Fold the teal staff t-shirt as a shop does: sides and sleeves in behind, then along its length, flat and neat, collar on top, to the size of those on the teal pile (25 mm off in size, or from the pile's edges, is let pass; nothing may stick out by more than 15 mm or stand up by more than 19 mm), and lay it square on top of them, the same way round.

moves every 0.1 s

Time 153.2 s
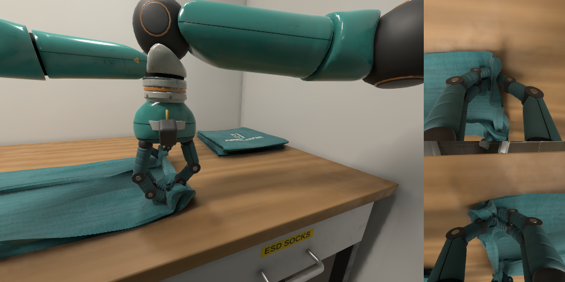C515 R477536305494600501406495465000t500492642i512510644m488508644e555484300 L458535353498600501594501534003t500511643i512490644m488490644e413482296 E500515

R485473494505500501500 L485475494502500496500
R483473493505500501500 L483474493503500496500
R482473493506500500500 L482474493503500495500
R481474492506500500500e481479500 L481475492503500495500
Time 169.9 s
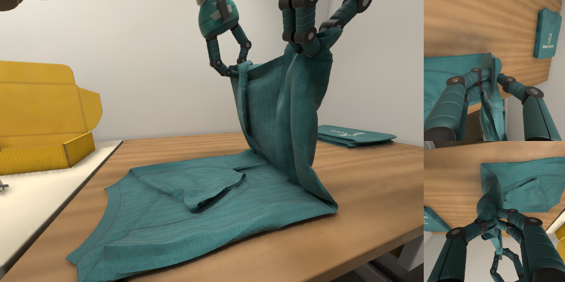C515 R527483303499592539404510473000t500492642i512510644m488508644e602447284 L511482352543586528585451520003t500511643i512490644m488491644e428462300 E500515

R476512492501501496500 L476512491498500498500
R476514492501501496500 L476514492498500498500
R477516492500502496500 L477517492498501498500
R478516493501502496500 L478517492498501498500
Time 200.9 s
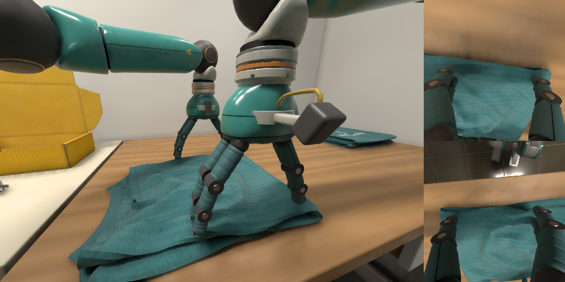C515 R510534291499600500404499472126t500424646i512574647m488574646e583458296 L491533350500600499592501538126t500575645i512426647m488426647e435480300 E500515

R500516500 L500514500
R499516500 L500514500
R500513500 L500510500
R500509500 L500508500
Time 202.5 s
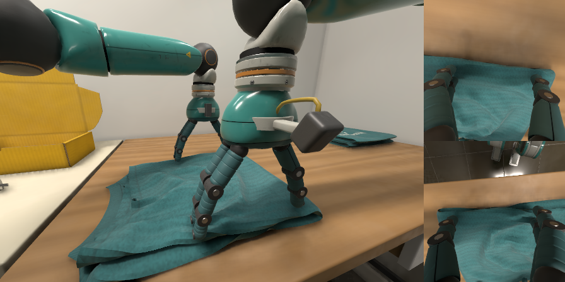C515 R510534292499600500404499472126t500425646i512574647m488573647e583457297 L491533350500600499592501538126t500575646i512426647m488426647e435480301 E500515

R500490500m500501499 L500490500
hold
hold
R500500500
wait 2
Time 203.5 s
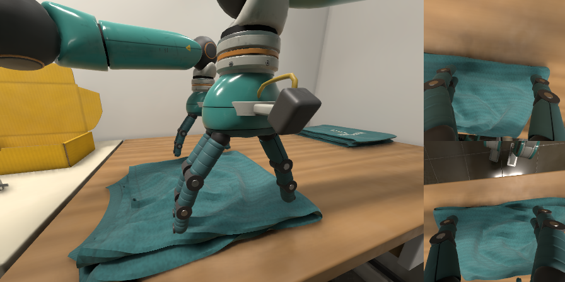C515 R503531290499600499403499474126t500425646i512574647m488574646e576456298 L491531350500600499592501538126t500574646i512426647m488426647e435478301 E500515

R465500491500503500500e463501508
R469501491500504500500e465502505
R473499493501504500500
R478500494500503500500
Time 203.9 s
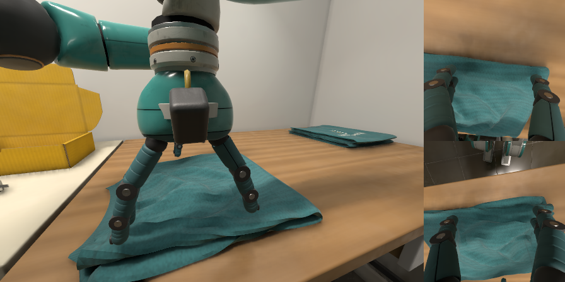C515 R489532286500600500402500479126t500425646i512574647m488574646e561456301 L491531350500600500592500538126t500574646i512426647m488426647e435478300 E500515

R485501495500503500500
R490500497500503501500
R495502499
R499506500
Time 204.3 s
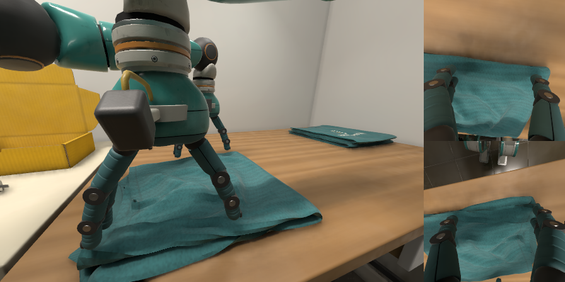C515 R484532284500600500402499483126t500425646i512574647m488574646e556457301 L491531350500600499592501538126t500574646i512426647m488426647e435479300 E500515

R500511500500500500500
R500514500
R500516500
R500516500
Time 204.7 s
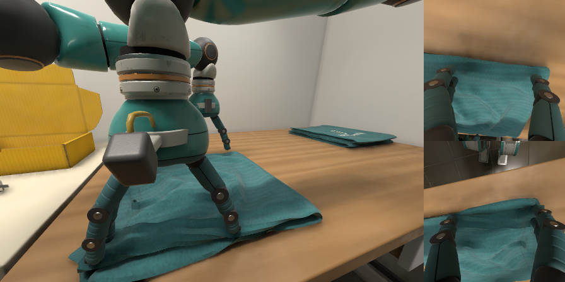C515 R484538284500600500402500483126t500425646i512574647m488574646e555461301 L491531350500600499592501538126t500574646i512426647m488426647e435479300 E500515

R500513500
R500508501 L501499500
R500505500 L502499500500501500500t500496501i500504501m500503501
R501503500 L503499500t500497500i500504500m500503500
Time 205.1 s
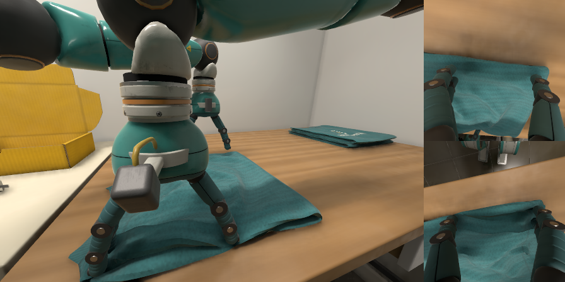C515 R484541284499600500402499482126t500425646i512574647m488574646e555463302 L491531350500600499593501538126t500574646i512427647m488426647e436478300 E500515

Rt500500499m500500501 L504499500500501500500t500494502i500505502m500505502
L505498500500502500500t500500499i500502500m500502500
L506497500500502501500t500498501i500503501m500502501
Ri500499500m500498501 L507497500500502501500t500489502i500509502m500508502
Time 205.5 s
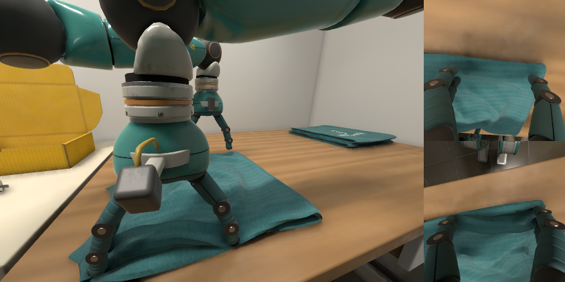C515 R484541284498600500402498483126t500425645i512574647m488575646e555463302 L493530350499600499594501535122t500570647i512431648m488430648e438478301 E500515

R500498500 L507497500500502500500t500498499i500502499m500502499
R500494500 L507496500500503500500t500500498i500501498m500505498
R500489500m500498501 L508496500500503500500t500502497i500499498m500499498
R500484500t500500501 L509497500500503500500t500499499i500502499m500501499
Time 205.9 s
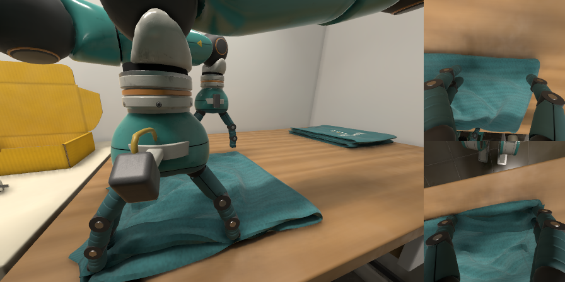C515 R484539284499600500402499483126t500425645i512573647m488574647e555462302 L497529350499600499595501532114t500567646i512435647m488436647e441476301 E500515

R500481500m500499500 L508497500500503501500t500496500i500504500m500504500
R502482500i500501500e503487499 L508497500500502501500t500495500i500504500m500507500
R509489502m500501499e510490499 L508497500500502500500i500504500m500504500
R516495504500499500500e515494498 L508498499500503500500t500493500i500504500m500504500
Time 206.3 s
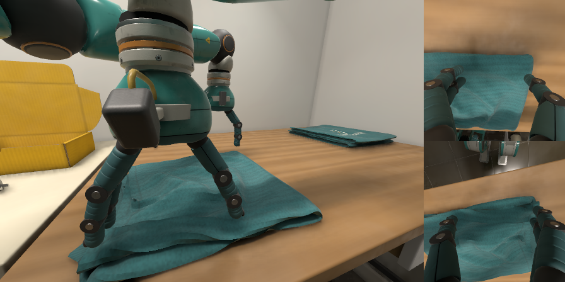C515 R486531285499600500402499483126t500424646i512574647m488573647e557456301 L500527350498600499596502528104t500562646i512439647m488441647e445475301 E500515

R520498505 L509497500500503500500t500492500i500505500m500504500
R520500504500499500500 L509498500500503501500t500491500i500508500m500508500
R516501504 L508499500500503501500t500493500i500505500m500504500
R510500503500499500500 L508499500500503500500t500494500i500508500m500507500
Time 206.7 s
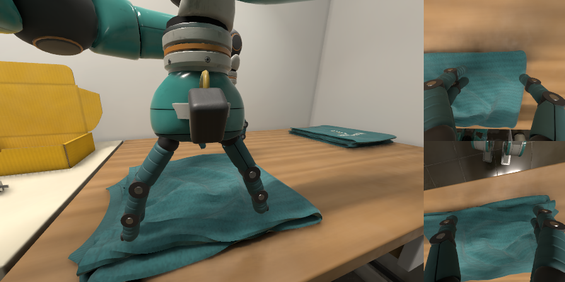C515 R493531287499600500402499481126t500424646i512574647m488574646e566456300 L504527349497600499597503523089t500552646i512446647m488447647e450474300 E500515

R505502501 L508499500500502500500t500495500i500505500m500504500
R501506500 L509499500500502500500t500494500i500505500m500508500
R500511500 L509500500500503500500t500495500i500505500m500504500
R500515500 L508500500500503501500t500494500i500505500m500504500
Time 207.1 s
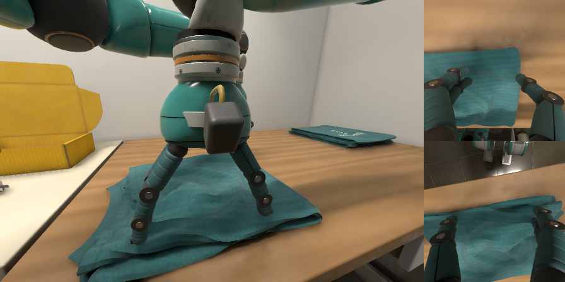C515 R495534287499600500402499480126t500424646i512574647m488574646e567458300 L508526349497600499598503520076t500546646i512452647m488453647e454473299 E500515

R500517500 L508501500500502501500t500495500i500505500m500504500
R500516500 L508501500500502500500t500497500i500505500m500504500
R500513500 L509501500500502500500t500500499i500505500m500505500
R500509500 L509501500t500496500i500505500m500505500
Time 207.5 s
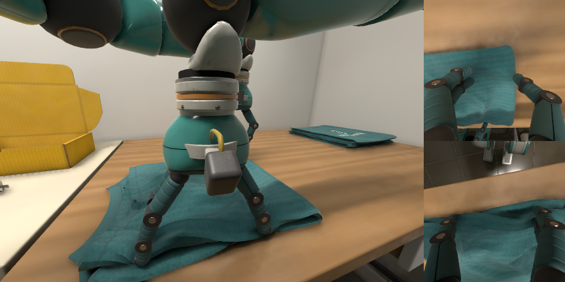C515 R495541287499600500402499480126t500424646i512575647m488575646e566462301 L511527349496600499599504516068t500542646i512458647m488457647e460472298 E500515

R500505500 L508502500500501500500i500505500m500505500
Rm500499501 L508503500500502500500t500495500i500505500m500505500
Ri500499500m500498501 L508503500500502501500t500495500i500505500m500505500
Rt500501500 L507503500t500495500i500505500m500505500
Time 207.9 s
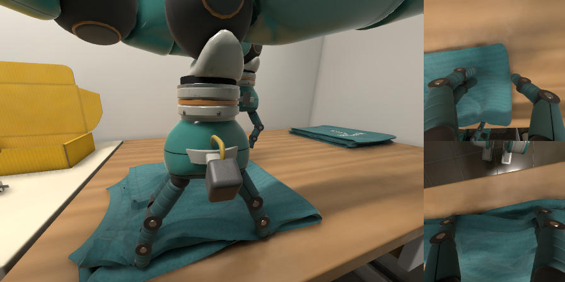C515 R495541287498600500402498480126t500424646i512574647m488575646e567463301 L515528349496600499599504514057t500537646i512463647m488462647e465472296 E500515

Rm500498501 L507502501500501500500t500495500i500505500m500505500
R500502500m500498501 L506502501500502500500t500495500i500505500m500505500
R500499500 L506502500t500495500i500505500m500505500
R500495500 L505503501t500497499i500502499m500503499
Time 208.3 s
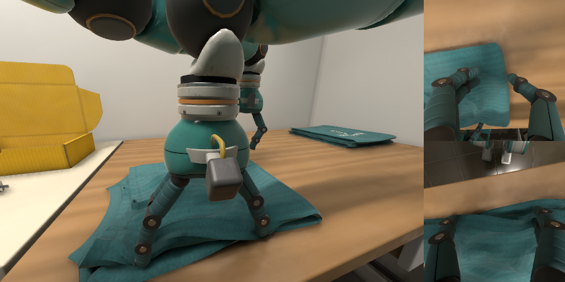C515 R495541287498600500402498480126t500425646i512574647m488575646e567463301 L518529349495600499599505512046t500532646i512469647m488468647e470472294 E500515

R500496500m500498501 Lt500491498i500507499m500507499
Rm500498501 L501500500t500499500i500502500m500503500
Lt500496500i500503500m500503500
R500495500 L501500500500501500500t500502501i500499500m500500501e501495500
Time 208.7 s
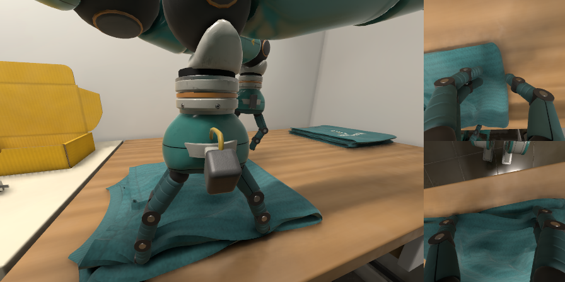C515 R495540287499600500402499480126t500425646i512574647m488574647e567462301 L519529349495600499599505512037t500527645i512472646m488472646e472471294 E500515

R500487500 L502501500i500500501e504495499
R500487500 L502501500e505496499
R500493500m500501500 Le503497500
Rm500501499
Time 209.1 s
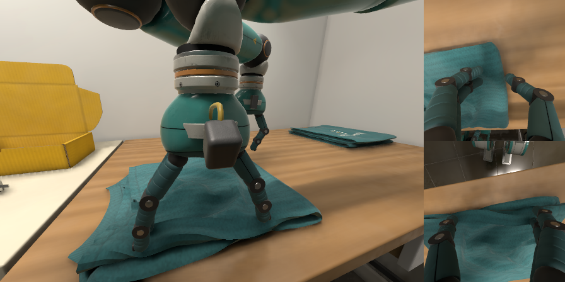C515 R495535287499600500402499480126t500425646i512574647m488573647e567459301 L519529349495600499599505511039t500528645i512472647m488472647e473469293 E500515

R500498500 L500500500500500500500i500501499m500501499
R500492500
R500486500 L501500500
R500490500
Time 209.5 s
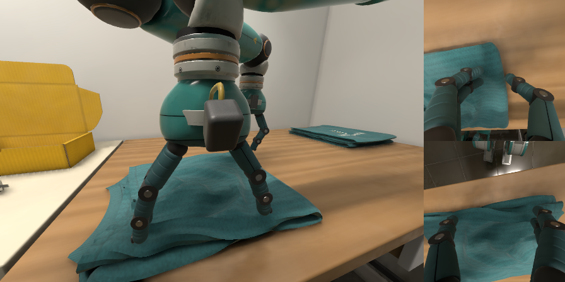C515 R495532287499600500402499480126t500425646i512574647m488574646e567457300 L519529349495600499599505511037t500528645i512473646m488473646e474469293 E500515

hold
R500500500
hold
L499500500
L497500499 B501498500
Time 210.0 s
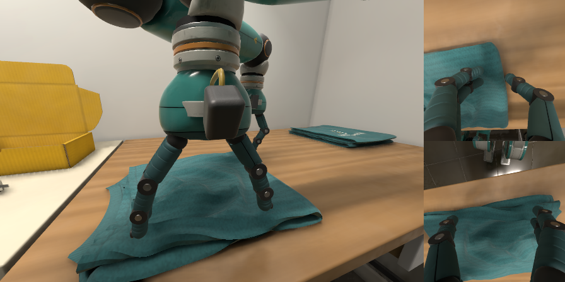C515 R495531287499600500402499480126t500425646i512574647m488574646e567457300 L519529349495600499599505511037t500528645i512473646m488473646e474469293 E500515

L495501498 B502496500
L493501497e481496509 B503493500
Re499496500 L491501496 B504490500
L489500495 B505488500
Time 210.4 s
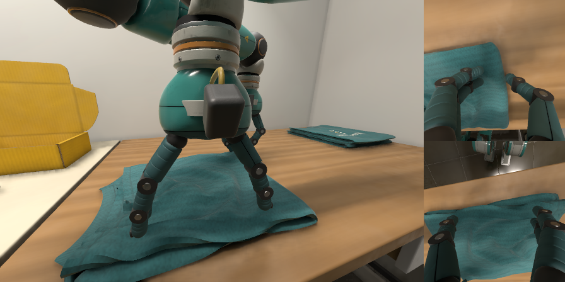C515 R495531287499600500402499480126t500425646i512574647m488574646e567455300 L516529348495600499599505511037t500528645i512473646m488473646e465467296 E500515

L488501494 B506488500
L488499495 B506488500
L488500495 B505488500
L489500495 B505488500
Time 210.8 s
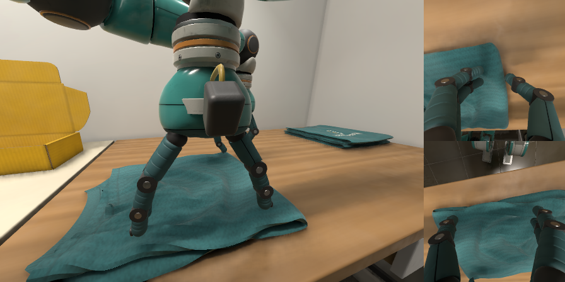C515 R495531287499600500402499480126t500425646i512574647m488574646e567455300 L511529346495600499599505511037t500528645i512473646m488473646e455467299 E500515

L491500495 B504490500
L493500497 B503493500
L495500498 B502496500
hold
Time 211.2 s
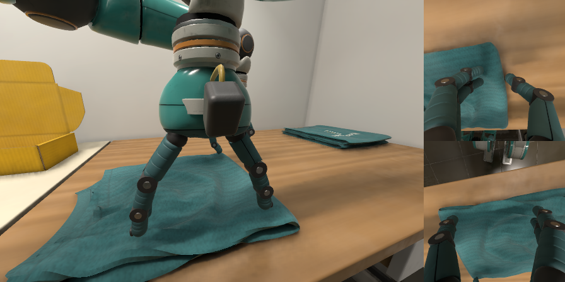C515 R495531287499600500402499480126t500425646i512574647m488574646e567455300 L508529344495600499599505511037t500528645i512473646m488473646e451467300 E500515

hold
hold
R499500498
R499500497
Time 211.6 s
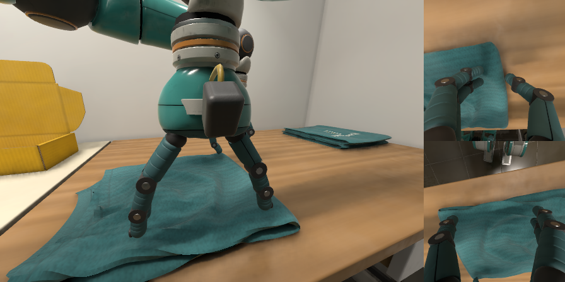C515 R495531287499600500402499481126t500425646i512574647m488574646e567455300 L508529344495600499599505511037t500528645i512473646m488473646e451467300 E500515

R498501497
R498502497
R499504498
R500506500
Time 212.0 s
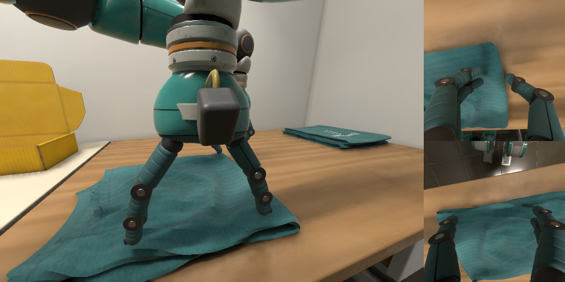C515 R494532285499600500402499480126t500425646i512574647m488574646e566456300 L508529344495600499599505511037t500528645i512473646m488473646e451467300 E500515

R501510501
R500514500
R500516500
R500516500
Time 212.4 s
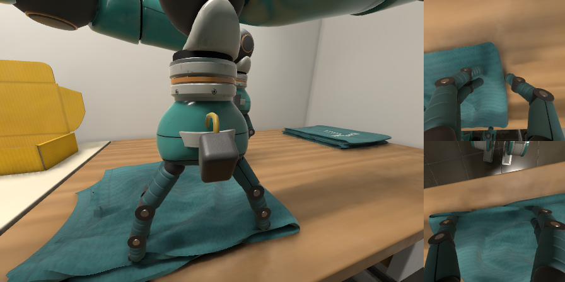C515 R494538286499600500402499481126t500425646i512574647m488574646e565459301 L508529344495600499599505511037t500528645i512473646m488473646e451467300 E500515

R500512500
R500508500
R500505500m500499501
R500503500500499499500
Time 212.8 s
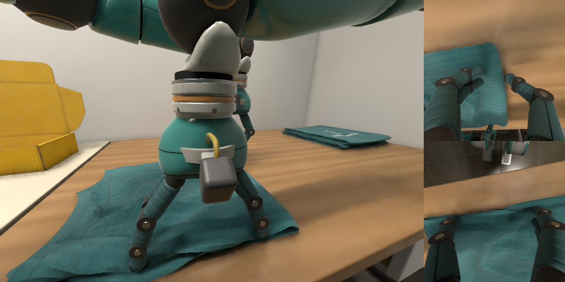C515 R494541286499600500402499480126t500425646i512574646m488575646e565462301 L508529344495600499599505511037t500528645i512473646m488473646e451467300 E500515

hold
Rt500499500
Rm500498501
hold
R501498499m500498501
R501494499
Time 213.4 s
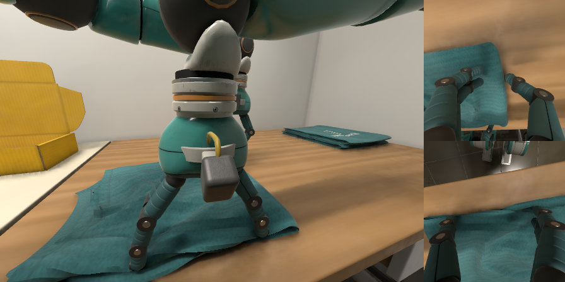C515 R494540286498600500402498480126t500424646i512574646m488575646e566461301 L508529344495600499599505511037t500528645i512473646m488473646e451467300 E500515

R500489500m500497501
R500484500t500501500
R500481500m500499500
R500482500t500501500i500499500
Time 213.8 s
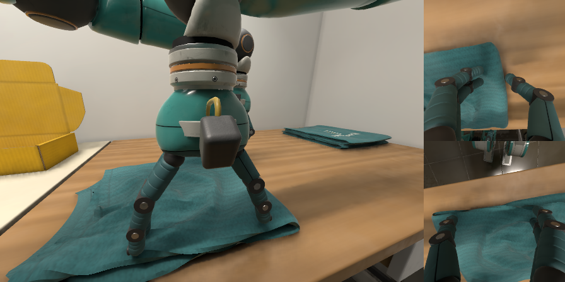C515 R494534286500600500402500480126t500425646i512574646m488572647e566458301 L508529344495600499599505511037t500528645i512473646m488473646e451467300 E500515

R501489501t500501500
R502495502500501500500t500504500i500496500m500498500
R504497503500501501500t500505502i500496502m500496501
R507497504t500502500i500497500m500498500
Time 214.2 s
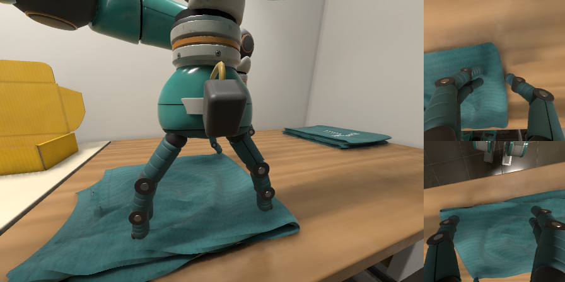C515 R495530286499600500402499481125t500428646i512571647m488571647e568456300 L508529344495600499599505511037t500528645i512473646m488473646e451467300 E500515

R508497505500501501500t500503499i500496499m500497499e511494497
R508496506500501502500i500497499m500497499
R509496506t500503499i500497499m500497499
R510497505499501501500t500507500i500495500m500496500
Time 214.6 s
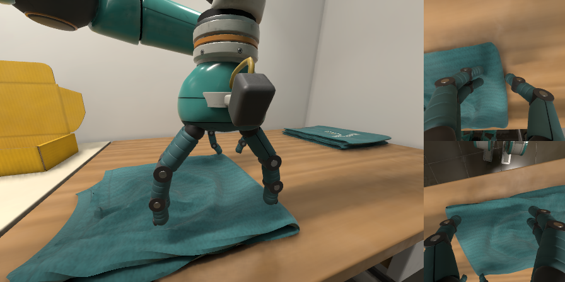C515 R499529289497600500402497481118t500432645i512566647m488567647e573454299 L508529344495600499599505511037t500528645i512473646m488473646e451467300 E500515

R509496505499501502500t500504500i500495500m500495500
R508497506500501502500t500507500i500495500m500491500
R509497506500501501500t500507500i500495500m500495500
R509497506499501501500t500509500i500495500m500495500
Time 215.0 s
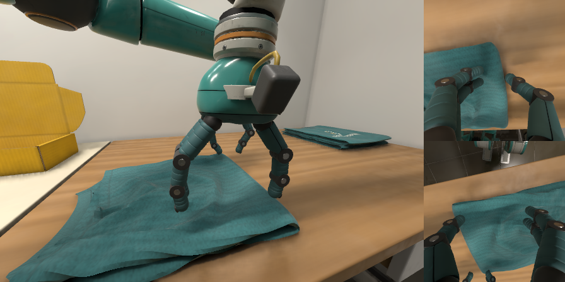C515 R503528291495600499402495483103t500440646i512560647m488559647e579454297 L508529344495600499599505511037t500528645i512473646m488473646e451467300 E500515

R509498506499501502500t500507500i500495500m500495500
R509499506t500506500i500491500m500491500
R509499506500501501500t500506500i500495500m500495500
R508499506500501501500t500506500i500495500m500495500
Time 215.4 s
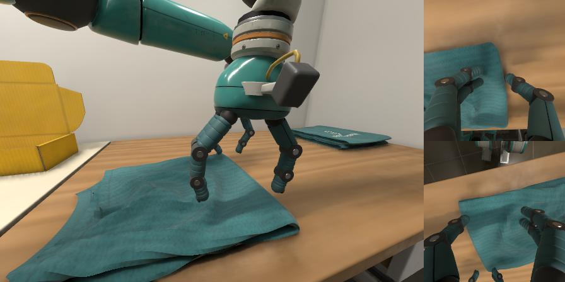C515 R507527294492600499401492485087t500448646i512552646m488552647e585454295 L508529344495600499599505511037t500528645i512473646m488473646e451467300 E500515

R508500506500501502500t500506500i500495500m500495500
R509501506t500506500i500495500m500495500
R509501506500501501500t500505500i500495500m500495500
R508501506500501501500t500506500i500495500m500495500 L500500500500500501500
